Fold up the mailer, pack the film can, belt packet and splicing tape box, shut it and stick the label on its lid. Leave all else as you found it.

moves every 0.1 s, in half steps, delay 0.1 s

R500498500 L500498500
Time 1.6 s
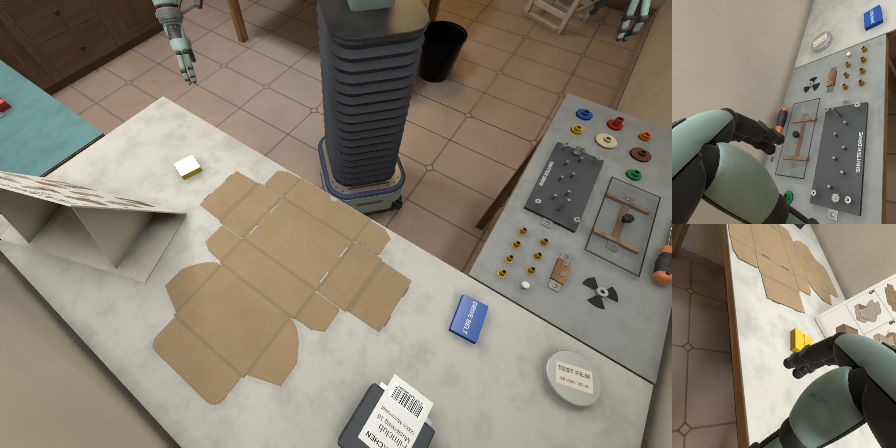C560 R390641459500600500518500402081t513490603i518589604m503590605e419615542 L636595421500600500482500598080t513510603i518411604m503411605e658570510

B502501497
B508504491
B516508482
B524512472
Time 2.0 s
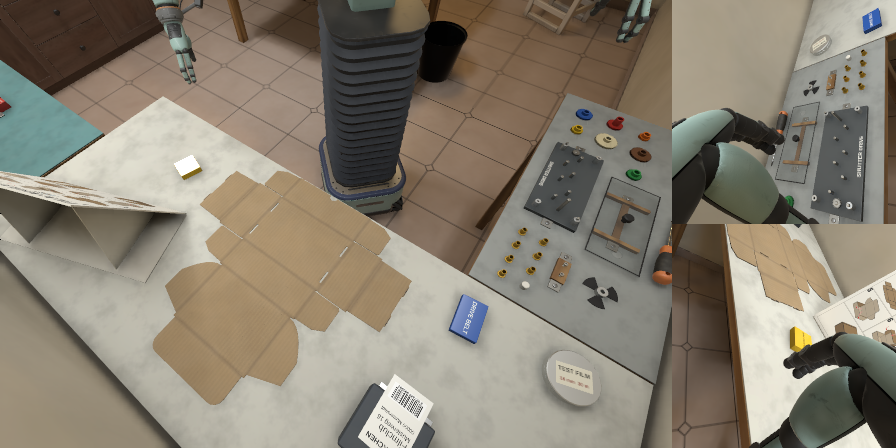C560 R390641461500600500516500401081t513490603i518589604m503590605e420615542 L635594417500600500484500599080t513510603i518411604m503411605e658570507

L507504491 B532516464
R506496493 B539519456
B545521449
B550523443
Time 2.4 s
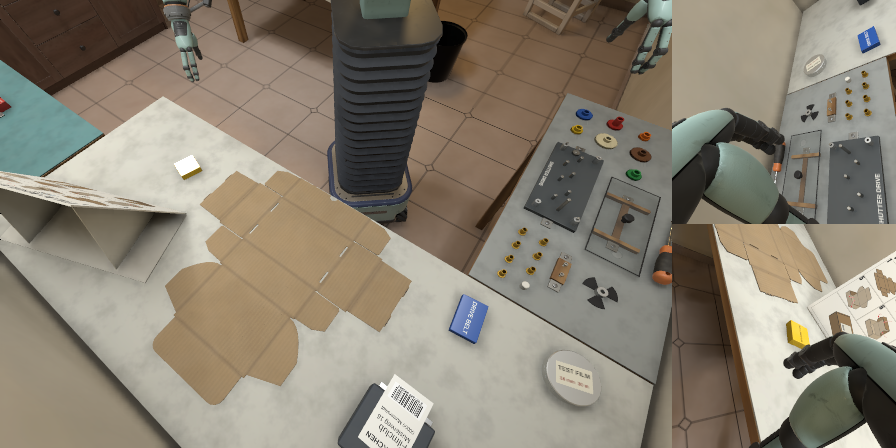C560 R394641462500600500504500400081t513490603i518589604m503590605e431615540 L632594390500600500496500600080t513510603i518411604m503411605e665570480

B554525438
B558526433
B561527431
L499500496 B562528430
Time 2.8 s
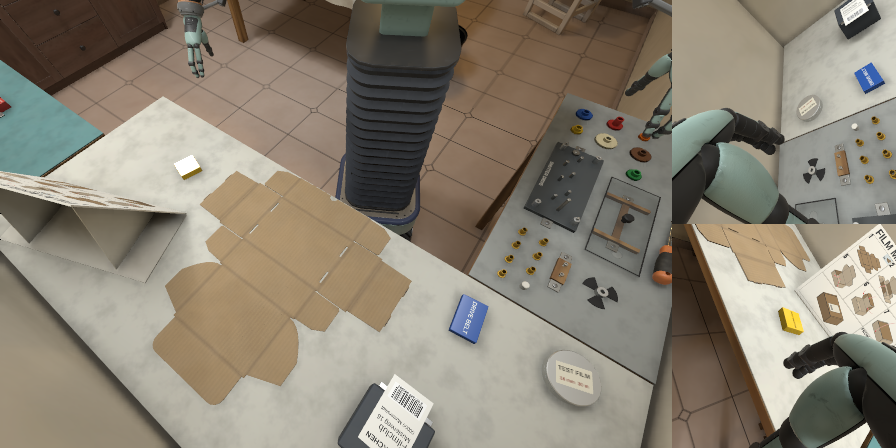C560 R399640466500600500484500401081t513490603i518589604m503590605e451615536 L619594349500600500516500599080t513510603i518411604m503411605e669570432

B562528429
B562528430
B560527432
B556526436
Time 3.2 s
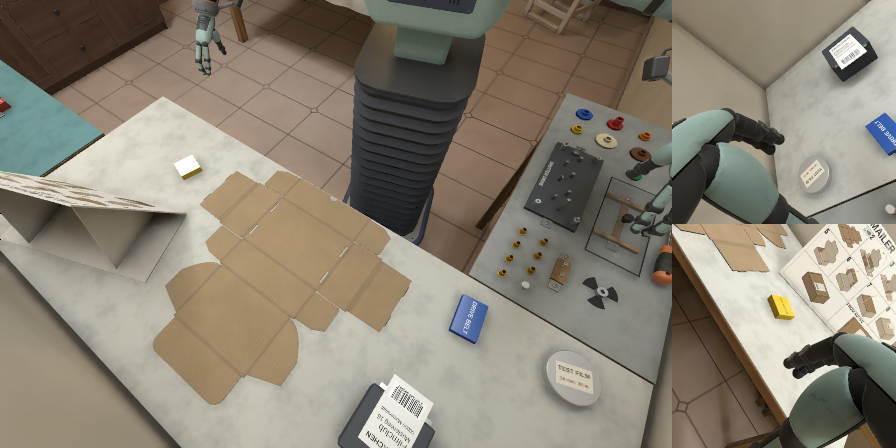C560 R406640468500600500463500407081t513490603i518589604m503590605e471615525 L595595306500600500537500593080t513510603i518411604m503411605e662570377

B552524440
B548522446
B541519453
B535516460
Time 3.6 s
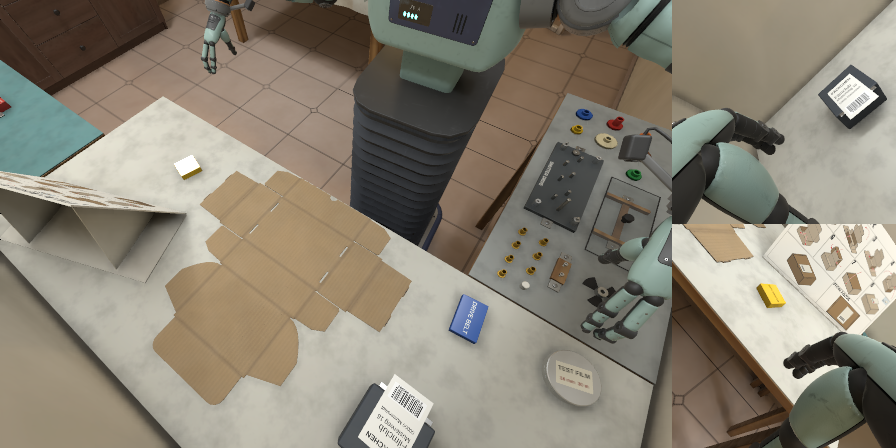C560 R412640468500600500447500415081t513490603i518589604m503590605e487615513 L569595275500600500553500585080t513510603i518411604m503411605e647570332

B528513468
B520510477
B511506486
B504503495
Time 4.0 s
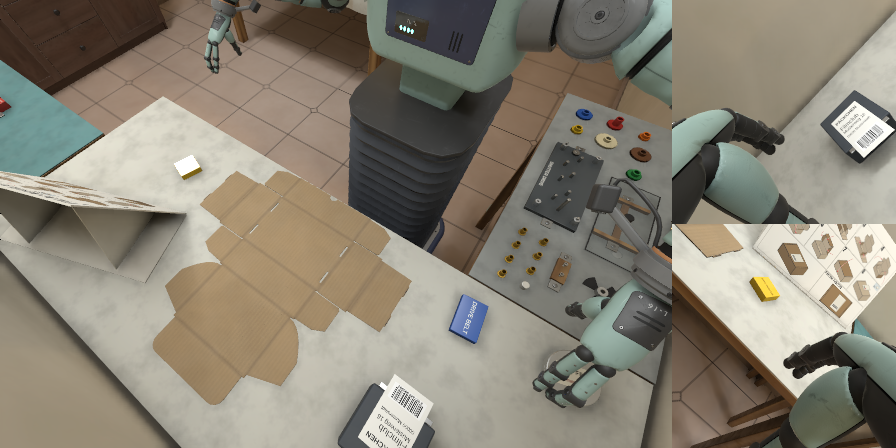C560 R414641468500600500440500420081t513490603i518589604m503590605e494615505 L553595262500600500560500580080t513510603i518411604m503411605e635570309

hold
hold
hold
hold
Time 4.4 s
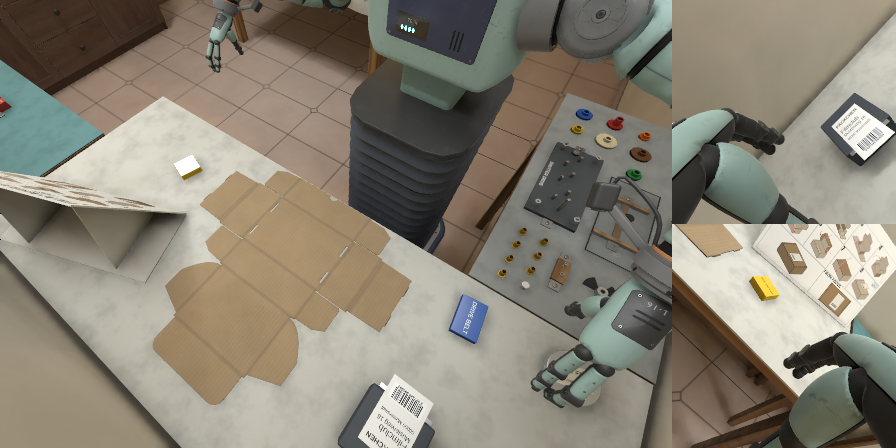C560 R415641469500600500440500420081t513490603i518589604m503590605e495615504 L553594263500600500560500580080t513510603i518411604m503411605e634570307

hold
hold
hold
hold
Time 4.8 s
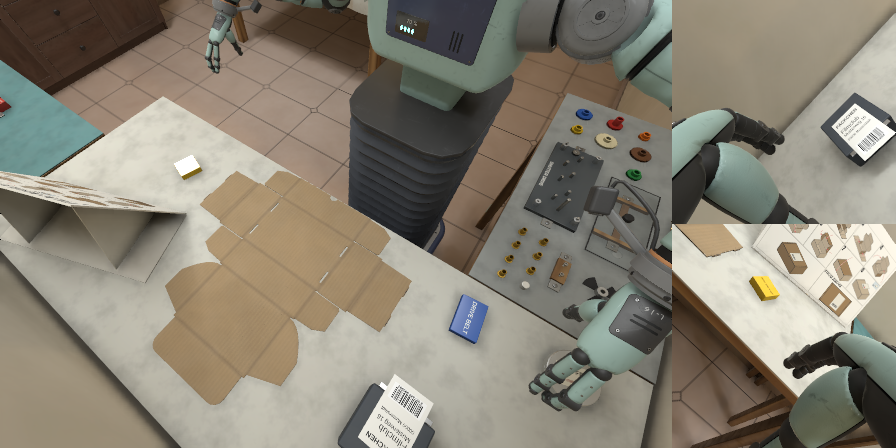C560 R415641468500600500440500420081t513490603i518589604m503590605e495615504 L553595262500600500560500580080t513510603i518411604m503411605e634570307

E503501
E522504
E551509
E578514
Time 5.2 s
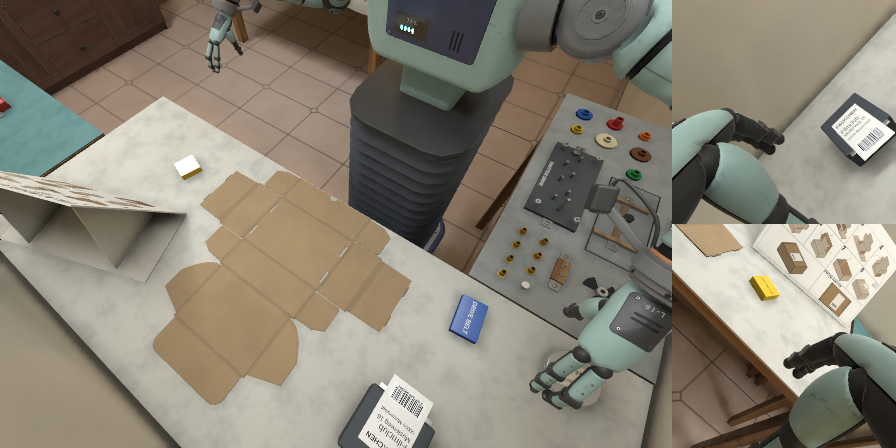C560 R415641469500600500440500420081t513490603i518589604m503590605e495615504 L553595262500600500560500580080t513510603i518411604m503411605e634570307

E588517
E576515
hold
hold
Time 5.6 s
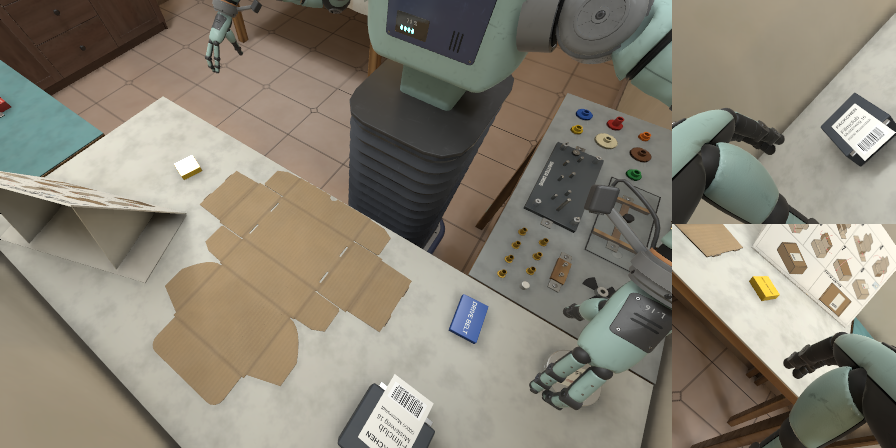C560 R415641469500600500440500420081t513490603i518589604m503590605e495615504 L553595262500600500560500580080t513510603i518411604m503411605e634570307

hold
hold
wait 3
R500498500
R497496489497496503500
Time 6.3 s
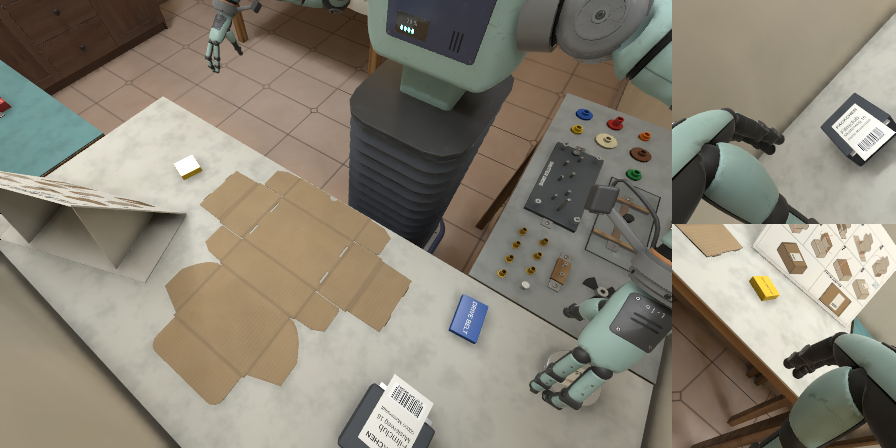C560 R415641469500600500440500420081t513490603i518589604m503590605e495615504 L553595262500600500560500580080t513510603i518411604m503411605e634570307

R494494467493488507500e492502497
R490490438487480512500e485502495
R489484408478470518500e476506492
R490474380470464523500e469510488
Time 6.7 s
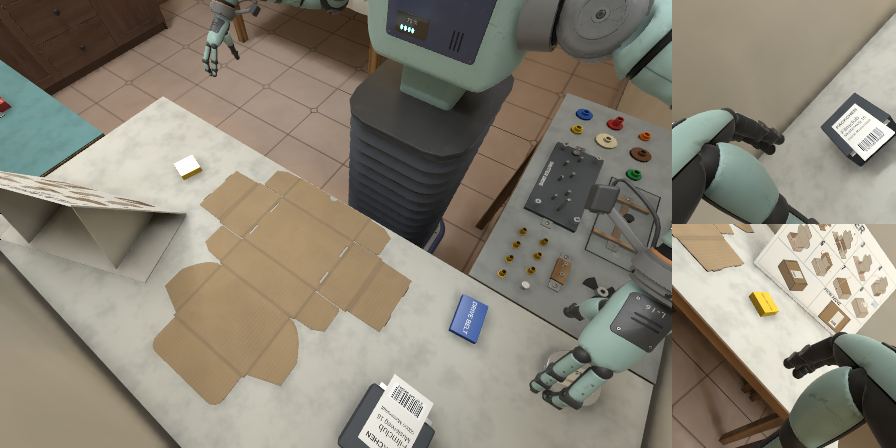C560 R413640461495600495447493416081t513490603i518589604m503590605e493615503 L553595262500600500560500580080t513510603i518411604m503411605e634570307

R496462354461460529500e462512484
R508446335451458530500e458512479
R522432326443460530500e452512476
R536416327436464525500e448510472
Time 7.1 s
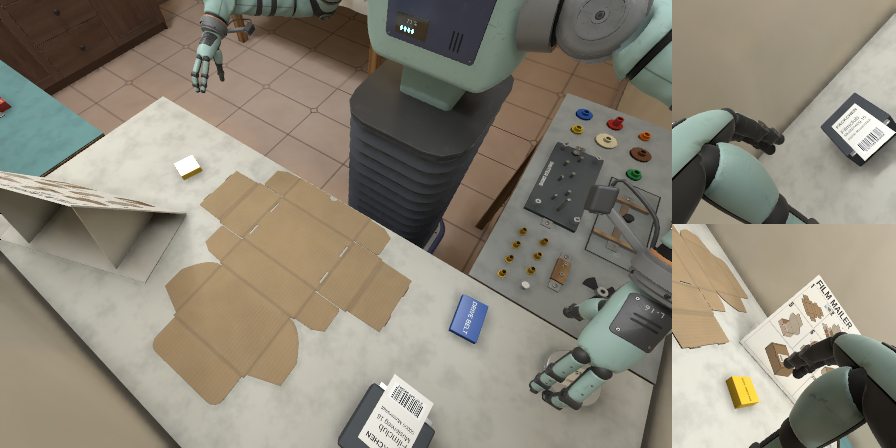C560 R412634434483594470473466410081t513490603i518589604m503590605e484617500 L553595262500600500560500580080t513510603i518411604m503411605e634570307

R547406336432472518500e444510468
R554402348431480508500e443506466
R557408368436490494500e443504463
R548420391448500483500e444500462
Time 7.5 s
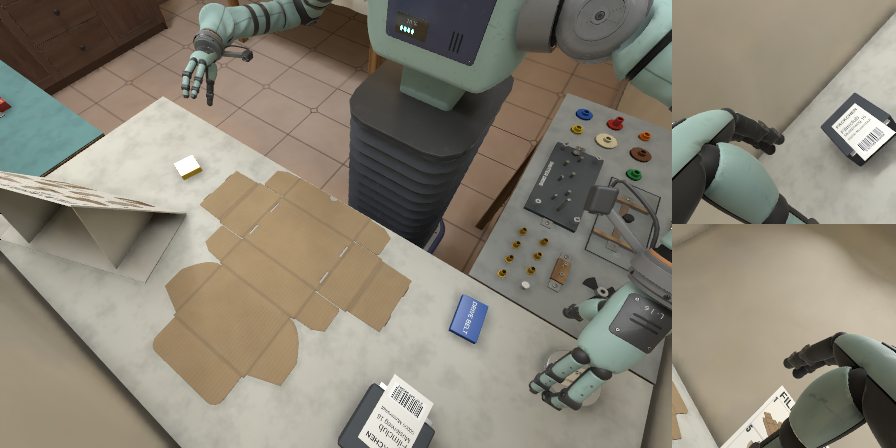C560 R421612391483561422503421438081t513490603i518589604m503590605e471618494 L553595262500600500560500580080t513510603i518411604m503411605e634570307

R533438413462510478500e446496463
R521458433478516474500
R514482448495520472500e454488472
R512506458512520472500e455484474
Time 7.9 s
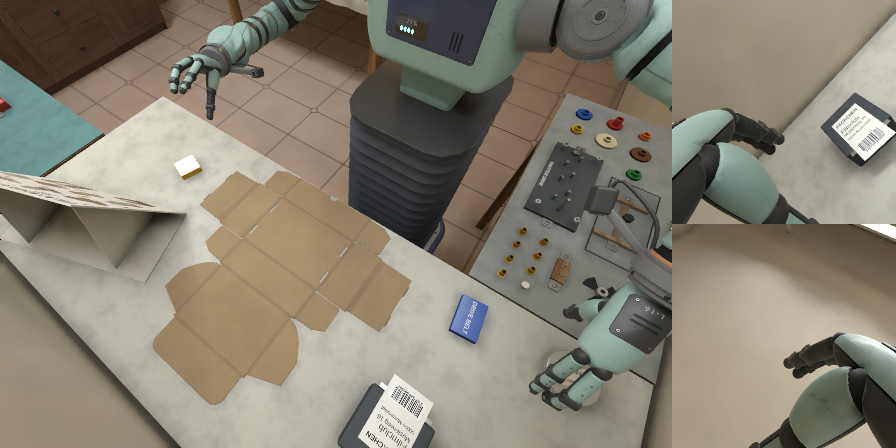C560 R429598370485539409486408463081t513490603i518589604m503590605e459617487 L553595262500600500560500580080t513510603i518411604m503411605e634570307

R521538466530516474500e458480476
R533560477543510475500e459476478
R544574488553502480500e461474479
R551580504561494486500e464472482
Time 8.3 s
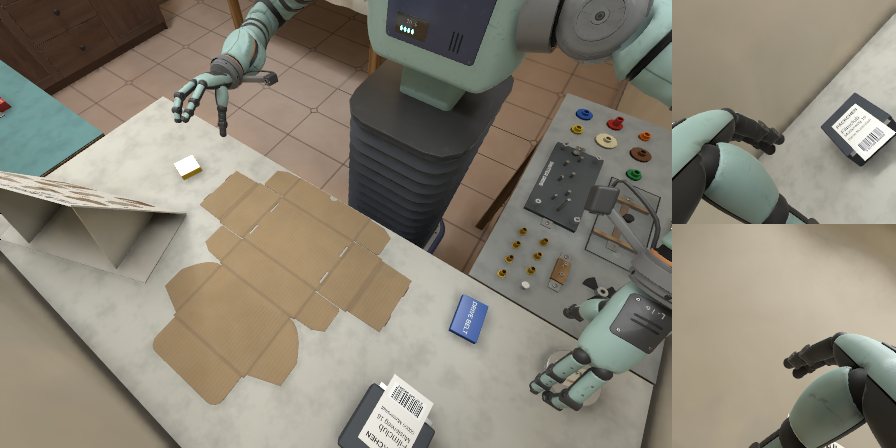C560 R433607362484559421464422449081t513490603i518589604m503590605e450613481 L553595262500600500560500580080t513510603i518411604m503411605e634570307

R558580520562488490500e466470485
R559574532561484494500e469472485
R556566541557482498500e473476487
R550552544550480500500e476478490
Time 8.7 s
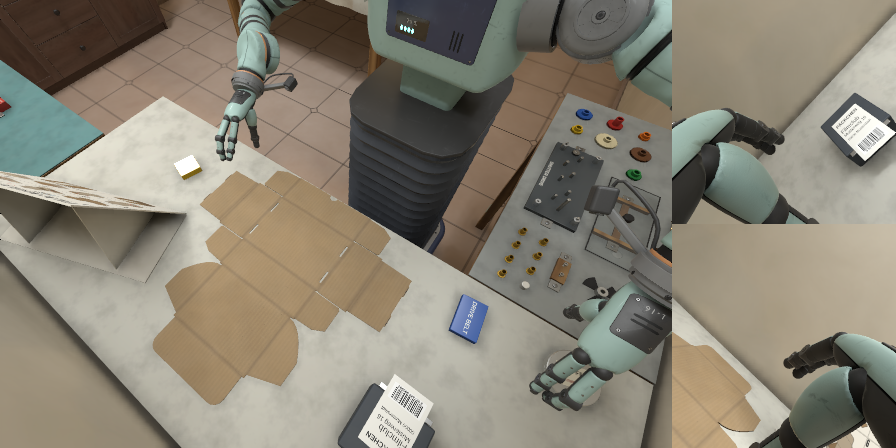C560 R446626366493589454464455418081t513490603i518589604m503590605e443608478 L553595262500600500560500580080t513510603i518411604m503411605e634570307

R540540542541480499500e480480491
R530528537533482499500e486484491
R522516529524488499500e487488493
R512506516513494499500e492494494
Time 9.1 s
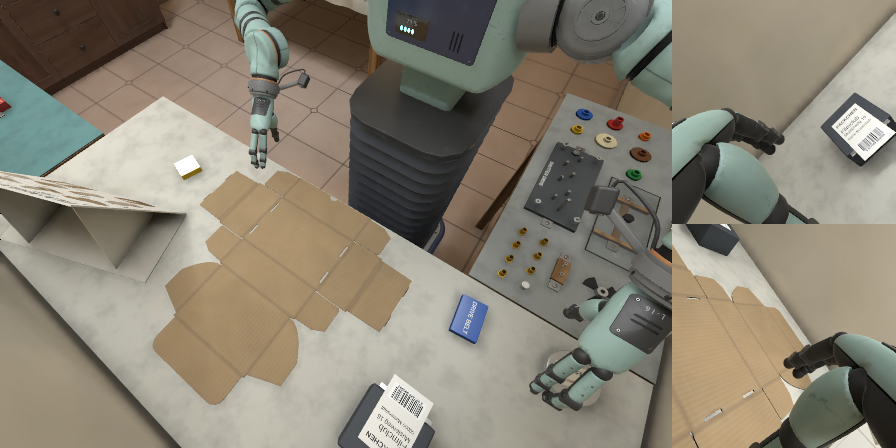C560 R454636375497598481476481405081t513490603i518589604m503590605e440604476 L553595262500600500560500580080t513510603i518411604m503411605e634570307

R504502507506496500500
hold
hold
hold
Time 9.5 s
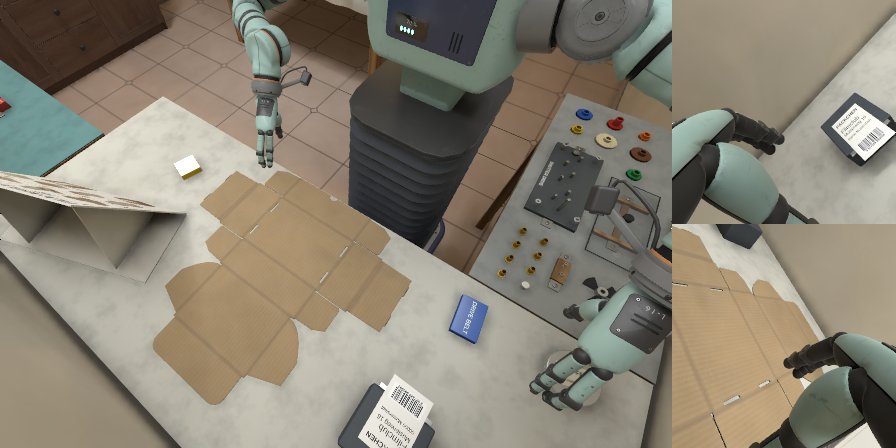C560 R457637378498599490481490402081t513490603i518589604m503590605e439603476 L553595262500600500560500580080t513510603i518411604m503411605e634570307

hold
hold
R501494501
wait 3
Rm500499500
Ri498500500m500487500
Ri497500500m500460488
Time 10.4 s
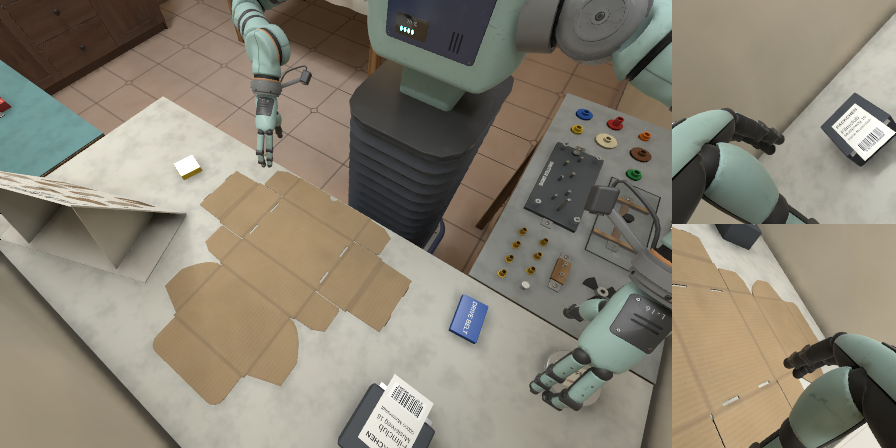C560 R457637378498599490481490402081t513490603i518589604m503590605e438603475 L553595262500600500560500580080t513510603i518411604m503411605e634570307

Ri496500500m501453471
Rm502462460
Ri498500500m502482467
hold
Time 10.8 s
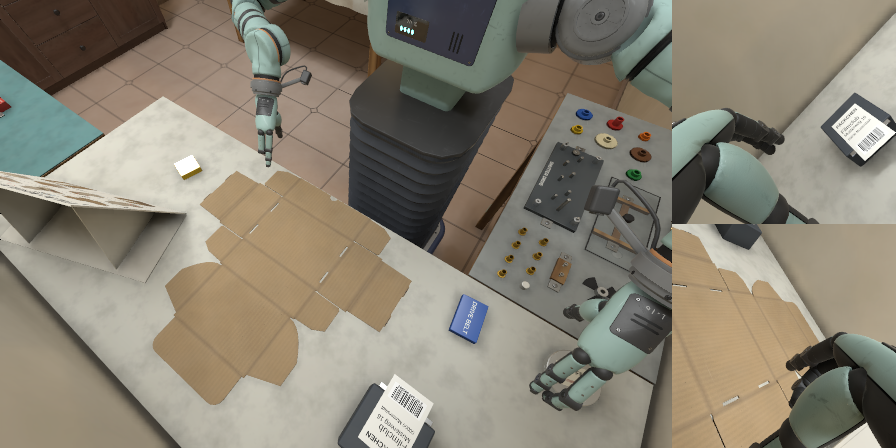C560 R457637378498599490481490402066t513490603i515589604m504547588e438603475 L553595262500600500560500580080t513510603i518411604m503411605e634570307

hold
hold
R520530503t500505501i499495501 L471520525500516500500
R538562502t500509500i499490499 L441546548500532500500
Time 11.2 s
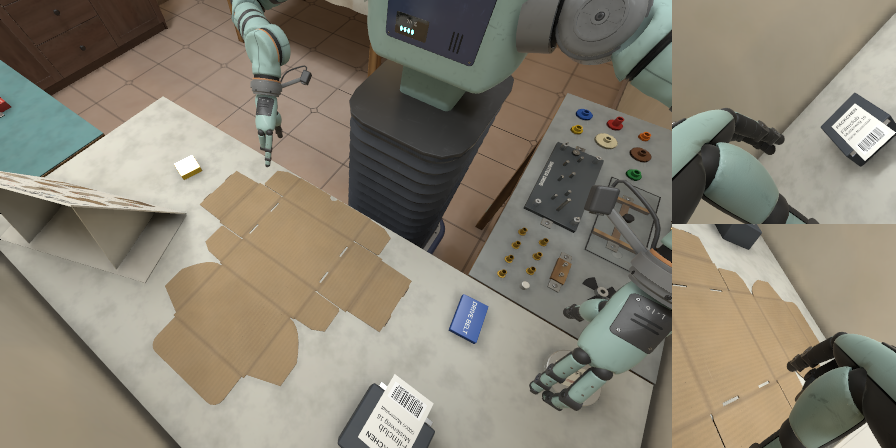C560 R457637378498599490481490402061t513490603i513589604m505536563e438603475 L553595262500600500560500580080t513510603i518411604m503411605e634570307

R547568500499502499500t500512495i500489496 L431554555500536500500
R548562498t500513489i500488489 L429552556500536500500
R541550497t500511489i500491490 L429552556500538500500
R537540495t500509499i500492499m500500499 L432552557500538503500e451562495
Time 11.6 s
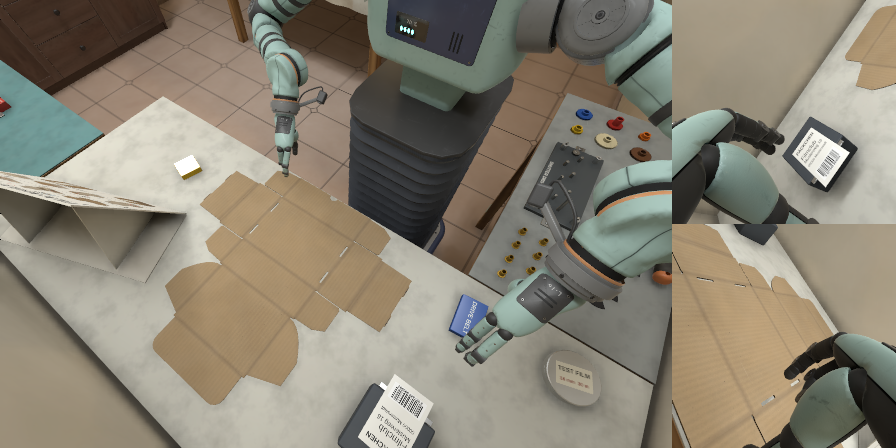C560 R466651378498599490480490403041t513502600i513575601m505536563e449616476 L539606273501600500579499562080t513510603i518411604m503411605e626581304

R536536494t500500498i500500498m500501500 L432552557500536503500e449562499
R538532494t500502497i500499499 L431552555500536500500e446556499
R537530492t501511495i502489495m500500498 L431552555500536500500e442552500
R533530494t501521494i503480493m500500497 L431552555501536501500e440550504
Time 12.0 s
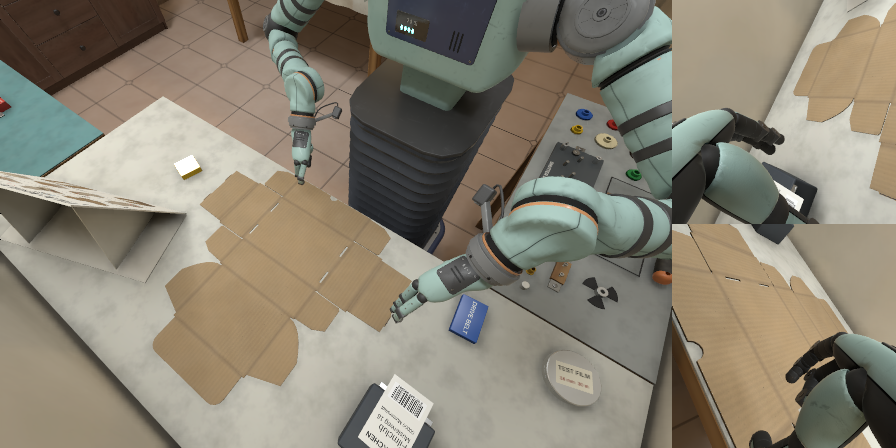C560 R474660376498599490480490403032t513509595i513570595m505537562e457623474 L523619285500600500593500537080t513510603i518411604m503411605e615593303

R521518496t500498498i500502497m500499500 L431552555501536501500e439548509
Rt500495499i499505499m500500502 L432552557499538501500
Rt499487500i498513501 L432554557499538501500
L431552555500536500500
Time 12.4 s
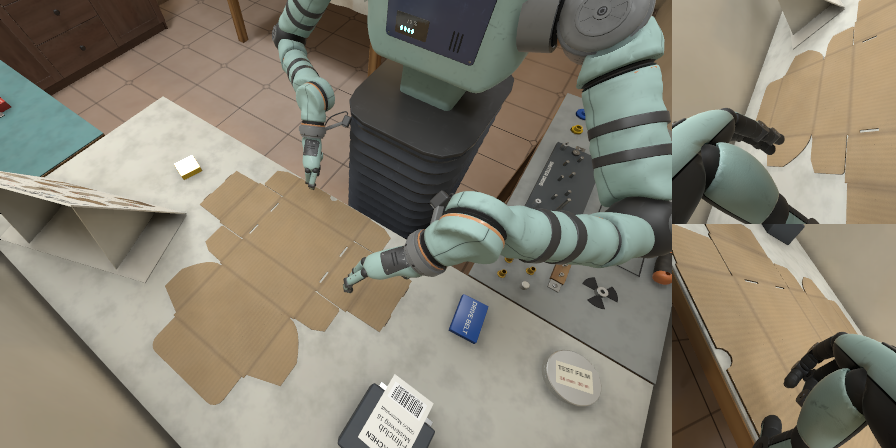C560 R479665375498599490480490403017t514519591i514560591m505536561e461627473 L510629295500600500599500513080t513510603i518411604m503411605e601604305

L431552555500536500500
L434552555501536501500
L434550555500536503500
L432552554499536501500
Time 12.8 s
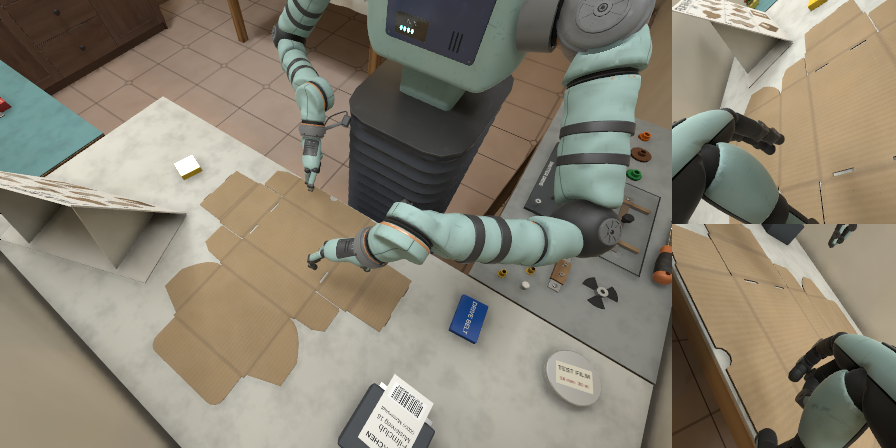C560 R479665375498599490480490403031t513509591i513569592m505537563e461627473 L492643309501600500598499481080t513510603i518411604m503411605e586610308

L434554552499536501500
L441556548500534500500e427518539
L464558532500520500500
L487560515
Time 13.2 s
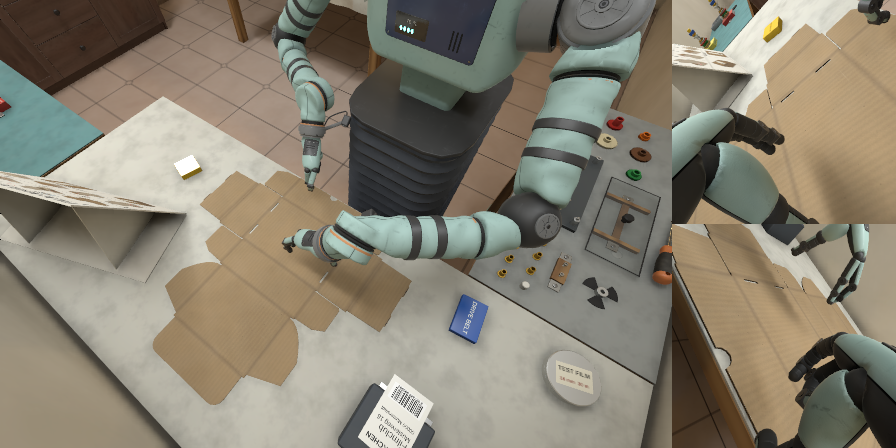C560 R478665375498599490480489403031t513509591i513569592m505537563e461627473 L477656320501600500589499455080t513510603i518411604m503411605e569614315

L498550504
L503534500
L503516500500500503500
hold
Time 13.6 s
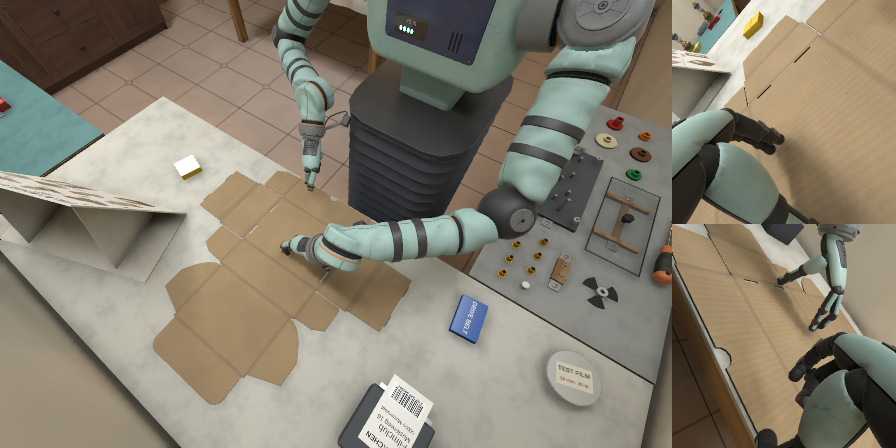C560 R479665375498599490480489403031t513509591i513569592m505537563e461627473 L475668322501600500588500453080t513510603i518411604m503411605e566618320

hold
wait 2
L503496500
L504494499
hold
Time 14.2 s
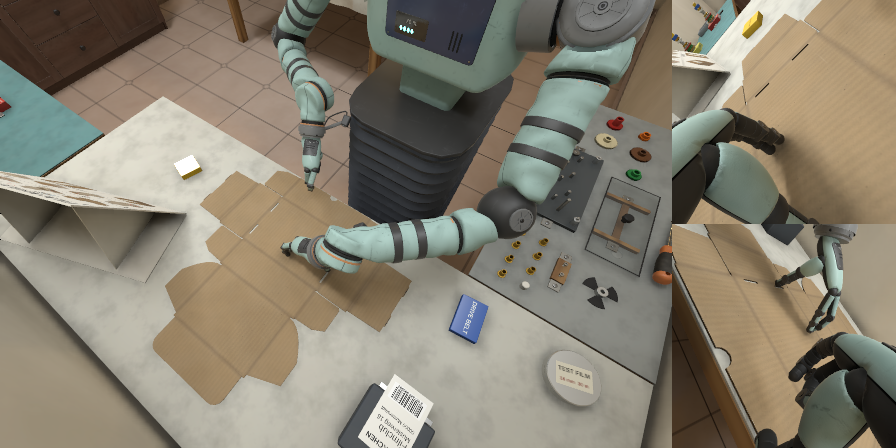C560 R478665375499599490480489403031t513509591i513569592m505537563e461627473 L475668322500600500588500453080t513510603i518411604m503411605e566618320

hold
L503496503
hold
R501498501 L501500501499500499500
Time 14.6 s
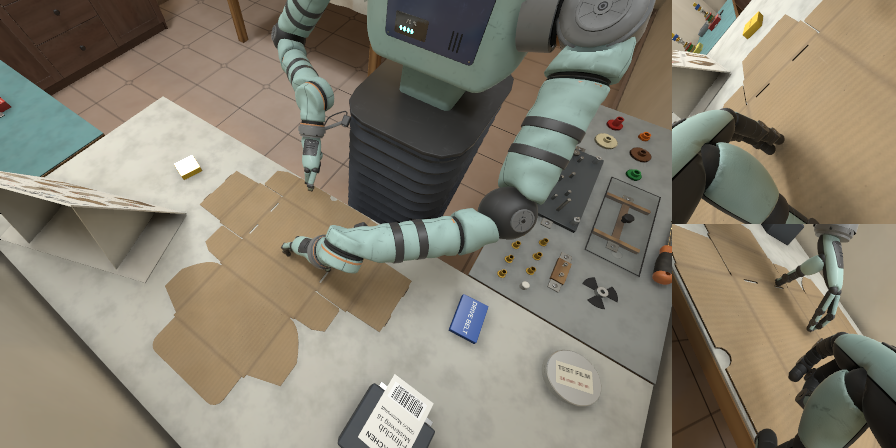C560 R478665375499599490480489403031t513509591i513569592m505537563e461627473 L476668322500600500588500453080t513510603i518411604m503411605e566618320

R497508497 L501510501497500497500
R492520494500498503500 L501518501497500497500
R490526493 L503516500499500496500
R489524491
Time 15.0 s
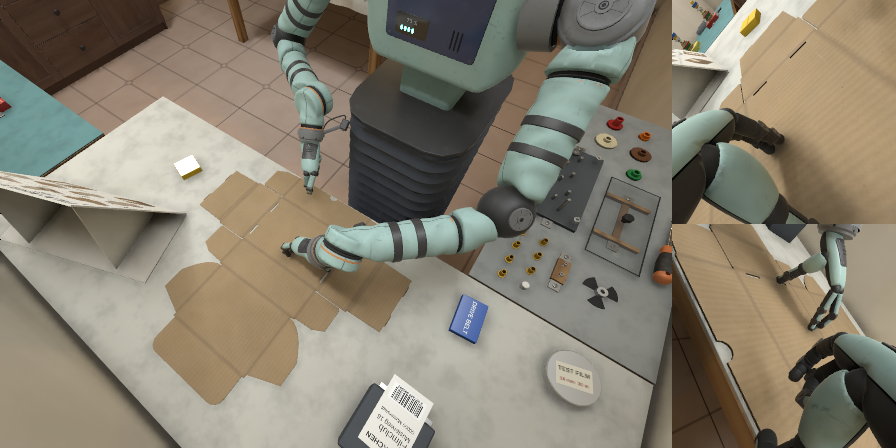C560 R477668374497599489481489402031t513509591i513569592m505537563e461627472 L476669322500600499588500453080t513510603i518411604m504411604e566618321

R490514490
R492504491 Lm500500502
hold
hold
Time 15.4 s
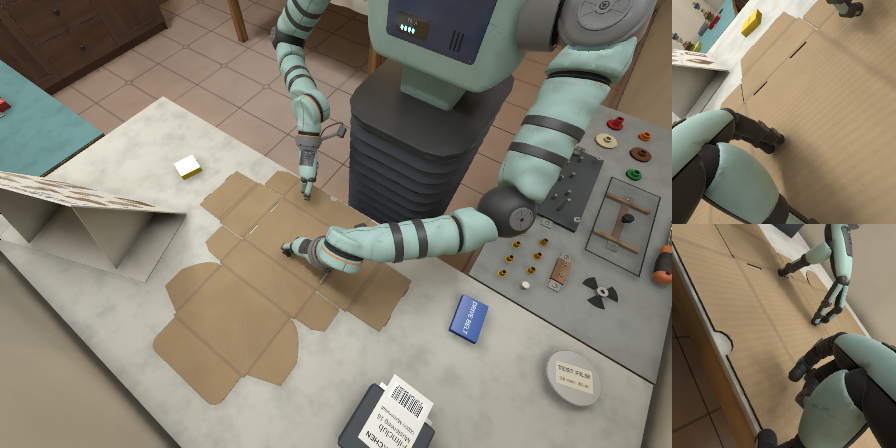C560 R476671372497599489481489402031t513509591i513569592m505537563e460627471 L476669322499600500588500453080t513510603i518411604m504410604e566618321

R500500500
R499504499 Lm500500503
R497504497
R496500496
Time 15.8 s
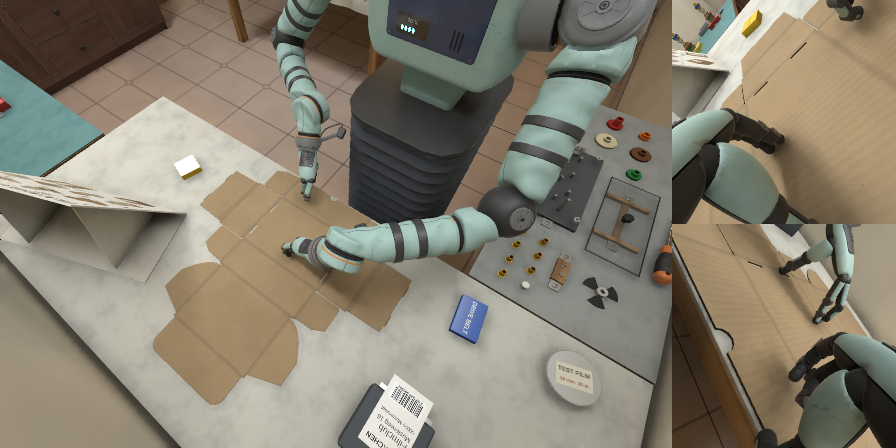C560 R475672372497599490481489402031t513509591i513569592m505537563e460627471 L476669322499600500588501453080t513510603i518411604m504410604e566618321

R496498496 Lm499500502
R496498496
hold
R499496499 Lm499499501
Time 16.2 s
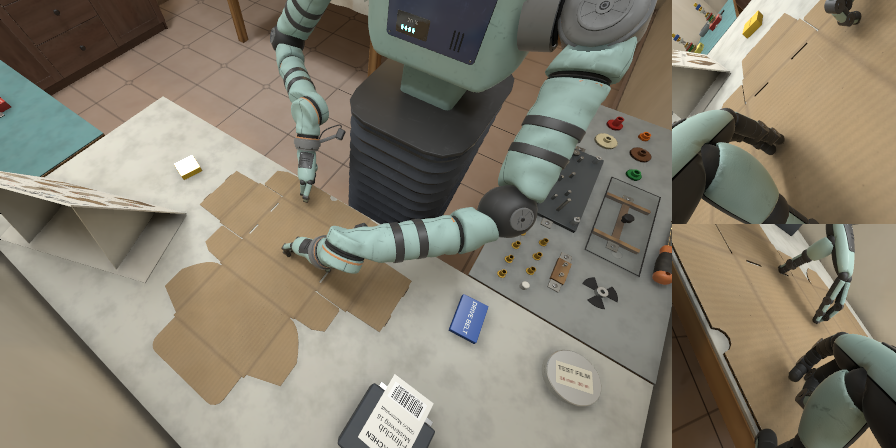C560 R475672371497599489481489402031t513509591i513569592m505537563e460627470 L476669322499600500588501453080t513510603i518411604m504411606e566618321

R499492499
R499488499
R499486499
R497484497
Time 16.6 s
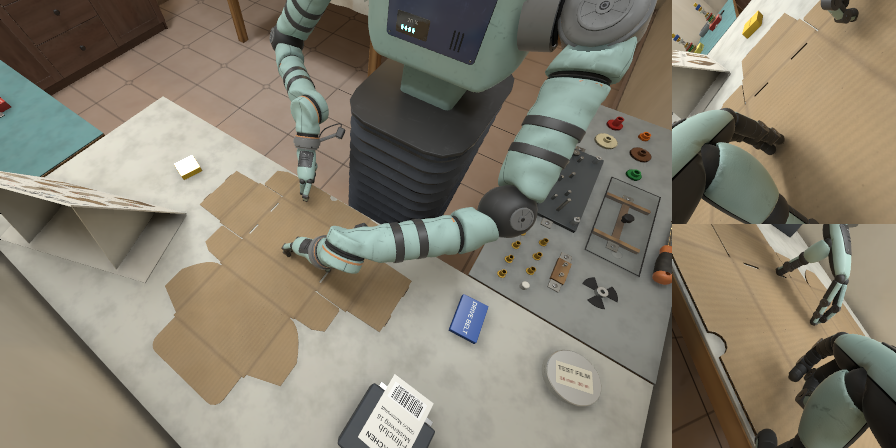C560 R475670371497599489481489402031t513509591i513569592m505537563e460627470 L476669322499600500588501453080t513510603i518411604m503411606e566618321

R496482496
R496480496
R493474493 Lm499499500
R492466489
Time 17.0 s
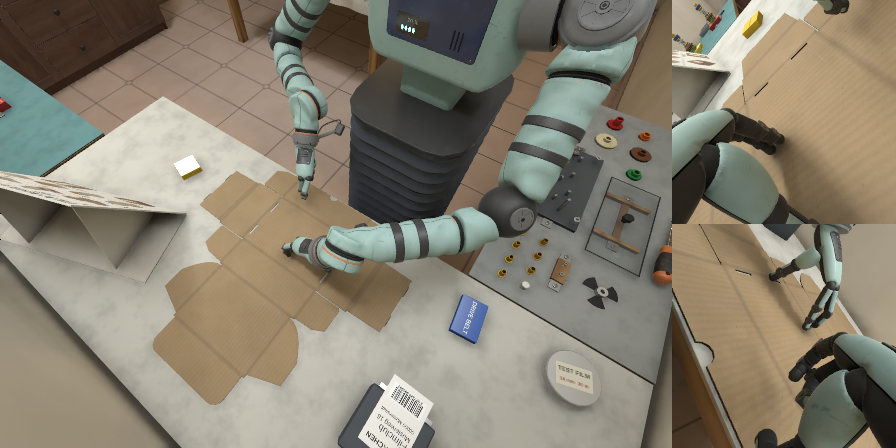C560 R474666370497599489481489402031t513509591i513569592m505537563e458627469 L476669322499600500588501453080t513510603i518411604m503411606e566618321

R488462481
R481458474
R473462463
R466470453
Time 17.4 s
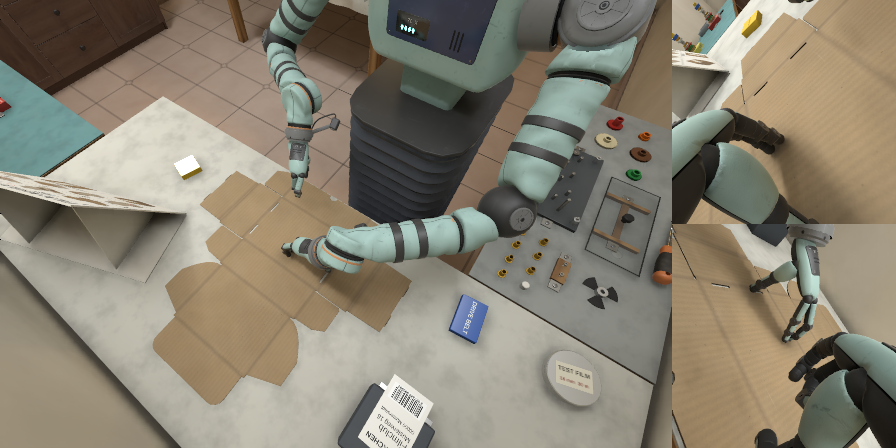C560 R472659367497599489481489402031t513509591i513569592m505537563e455626464 L476669322499600500588501453080t513510603i518411604m503410604e566618321

R460482447
R457496444 Lm500499502
R457510444
R460516447
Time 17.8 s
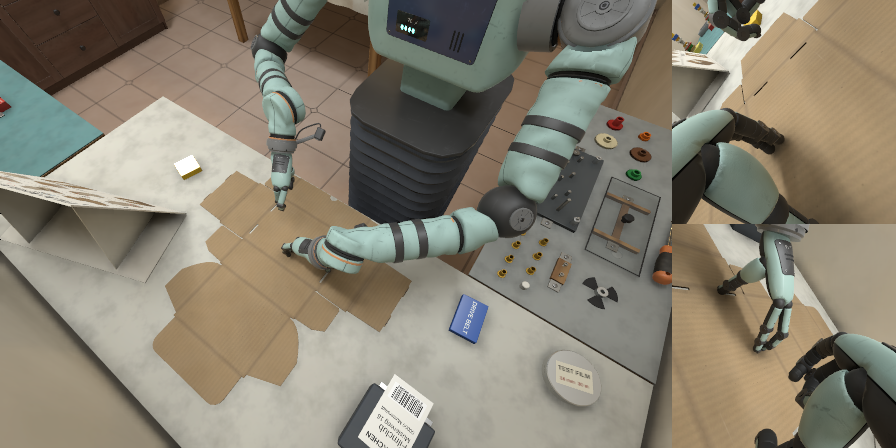C560 R462656354497599490481490402031t513509591i513569592m505537563e449625453 L476669322499600500588501453080t513510603i518411604m504410605e566618321

R470518460
R481518474
R490512487 Lm499499502
hold
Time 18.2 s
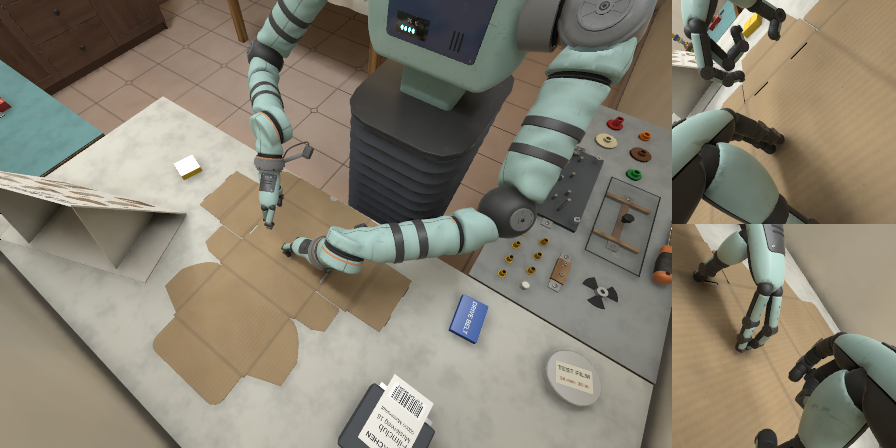C560 R457660346498599490481490402031t513509591i513569592m505537563e448624445 L476669322499600500588501453080t513510603i518411604m504410605e566618321

hold
Lm498498501
R499498501
R501496504
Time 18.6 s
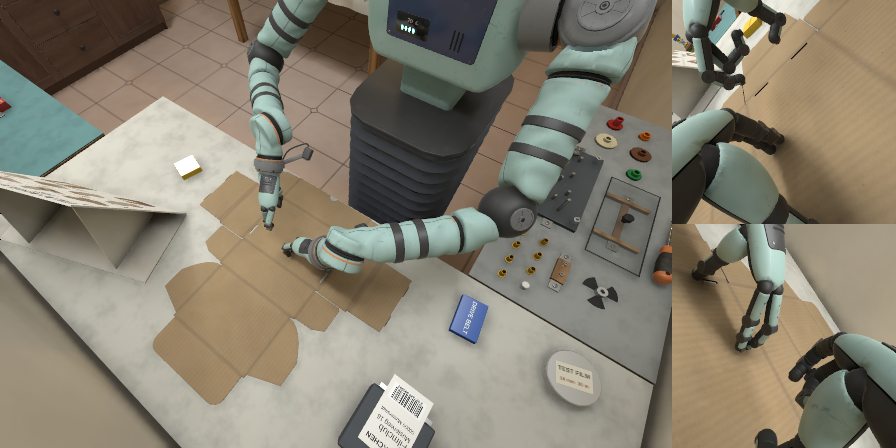C560 R456661346497599490481489402031t513509591i513569592m505537563e448625445 L476669322499600500588501453080t513510603i518411604m504411606e566618321

R512484519
R525472534
R532476545 L501510501499500496500
R533486549 L503504500500500497500
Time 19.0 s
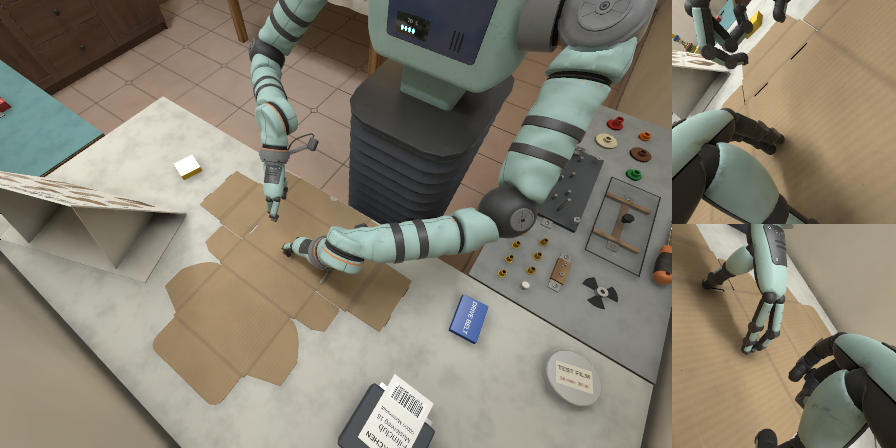C560 R460657351497599489481489402031t513509591i513569592m505537563e448625448 L476669322499600500588501453080t513510603i518411604m503410606e566618321

R533500549e510500540 Lm499498500
R530508546500498500500
R509508541489494505500
R487504535477488511500
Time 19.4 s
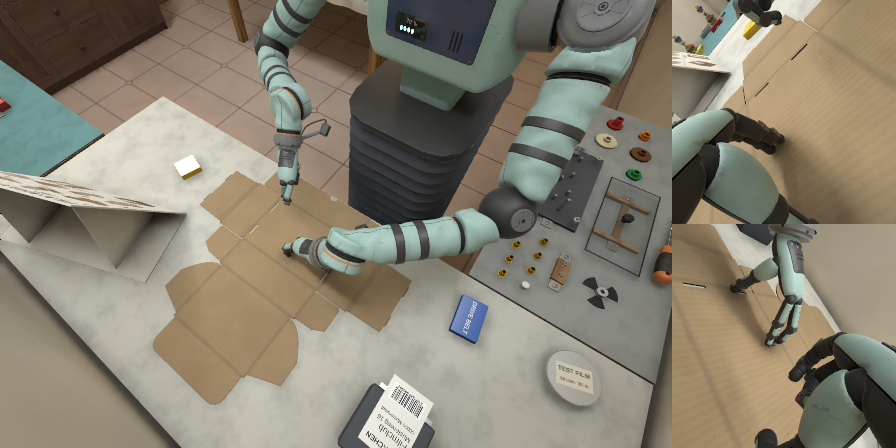C560 R466657361497599488482487402031t513509591i513569592m505537563e451625458 L476669322498600501588502453080t513510603i518411604m503410606e567619321

R477502533471484514500
R475504535471484514500
R475504535471484514500 Lm499499500
R478502532473484512500
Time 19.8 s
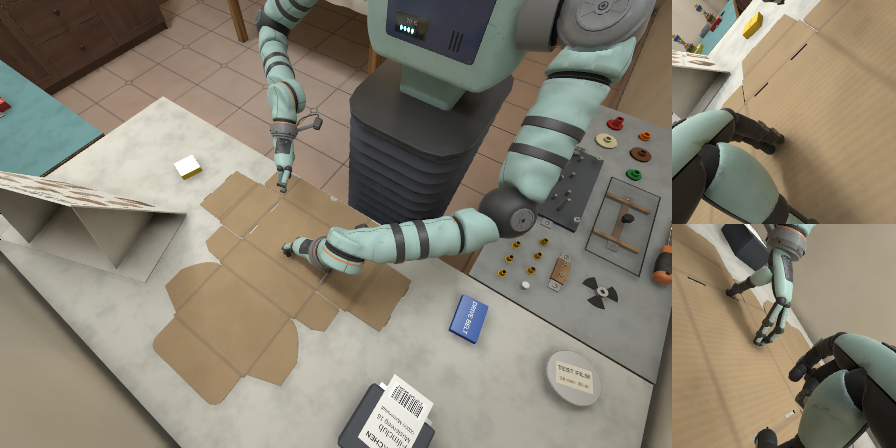C560 R461658368490594467495466406031t513509591i513569592m505537563e451619474 L476669322499600501588501453080t513510603i518411604m503410606e567619321

R488500520483490508500
Lm500500499
hold
hold
